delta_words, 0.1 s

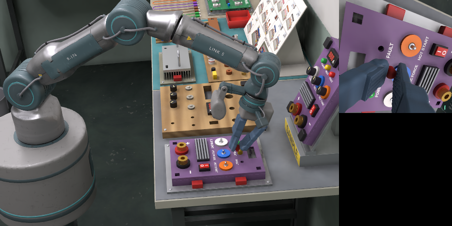R 118 948 1282, -33 94 -1, -94 -33 -3, 12. Base. Camera 1827, -4 54 84, 100 7 0

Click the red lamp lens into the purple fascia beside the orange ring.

R right 10 down 14 near 19 tipaway 0 close 5 B500500500
